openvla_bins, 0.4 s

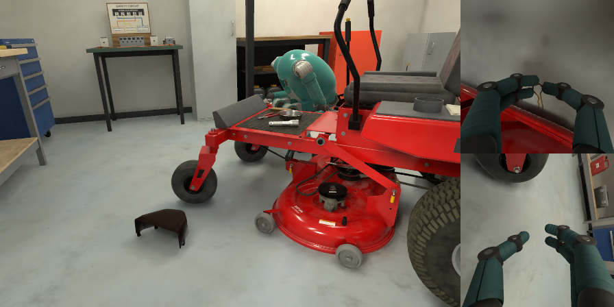R 214 -332 2584, -62 74 -27, -68 -68 -28, 25, tips 0 -22 145, 12 20 146, -12 20 146. L 416 66 2137, -32 94 9, 41 5 91, 7, tips 0 15 130, 12 -6 130, -12 -12 132. Base. Camera 947, -3 -93 -37

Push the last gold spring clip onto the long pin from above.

128 128 128 128 128 128 50 128 128 128 128 128 128 128 128 128 119 119 111 111 83 152 0 128 128 128 128 128 128 128 129 127 128 128 128
